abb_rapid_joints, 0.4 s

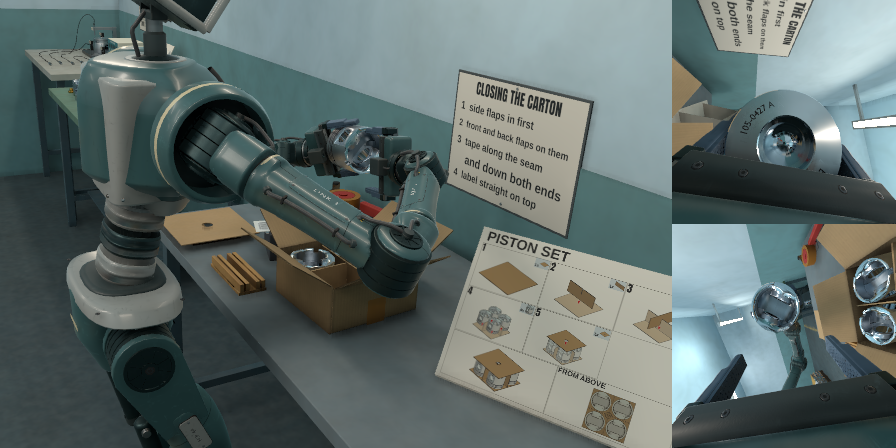R joints 51 53 -55 110 -49 39 30, 449 -55 357, 13 98 -17, -4 -17 -98, 110. L joints 26 45 -38 103 -12 24 -33, 524 108 340, 52 -81 27, -29 13 95, 104. Torso joints 451. Base. Camera -314 -1158 733, 49 79 -36, 86 -51 5
T_ROB_R: MoveAbsJ [50.9,53.3,-54.6,110.4,-49.0,39.4,30.0], vmax, fine, tool0;
T_ROB_R: g_MoveTo 110.0;
T_ROB_L: MoveAbsJ [25.8,45.1,-38.0,103.0,-11.7,23.6,-33.2], vmax, fine, tool0;
T_ROB_L: g_MoveTo 104.5;
Set_torso [450.9];
Set_base [0.0,0.0,0.0];

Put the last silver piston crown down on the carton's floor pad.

T_ROB_R: MoveAbsJ [50.9,53.4,-54.6,110.6,-49.0,39.3,30.0], vmax, fine, tool0;
T_ROB_L: MoveAbsJ [24.5,27.0,-36.2,96.5,-18.4,31.3,-49.0], vmax, fine, tool0;
T_ROB_L: g_MoveTo 94.0;
Set_base [-0.1,-0.1,0.0];
